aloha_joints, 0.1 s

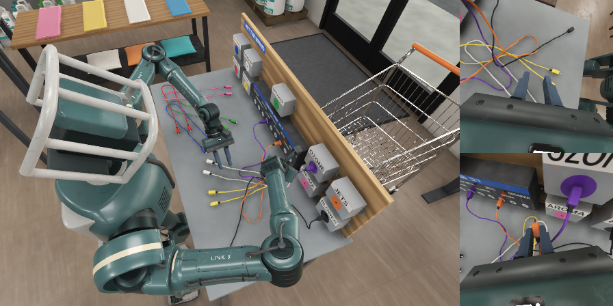R joints 99 21 -112 93 -115 45 58, 573 3 1001, 53 31 -79, 50 -87 -1, 14. L joints 101 61 -117 127 -77 36 -31, 364 105 990, 7 -64 -77, -100 -9 -1, 29. Torso joints 440. Base. Camera 194 -403 1824, 20 54 -82, 94 -34 1
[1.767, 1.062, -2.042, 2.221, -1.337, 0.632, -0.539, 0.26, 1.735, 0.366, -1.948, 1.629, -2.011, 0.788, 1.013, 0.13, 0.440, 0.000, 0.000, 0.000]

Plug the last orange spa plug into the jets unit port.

[1.730, 0.824, -1.996, 2.160, -1.271, 0.624, -0.603, 0.26, 1.796, 0.509, -1.972, 1.746, -2.075, 0.882, 1.184, 0.00, 0.440, 0.000, 0.000, 0.000]
